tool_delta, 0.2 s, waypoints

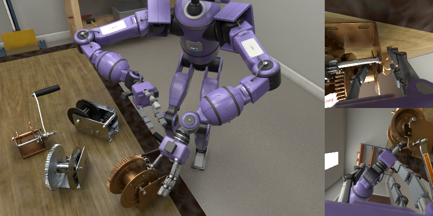R -19 705 814, 42 0 -91, 0 100 0, 80. L -17 820 580, -48 53 -69, 82 1 -57, 60. Camera 907, 0 64 77, 100 -1 0

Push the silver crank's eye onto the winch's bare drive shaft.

R500500500 L499500498
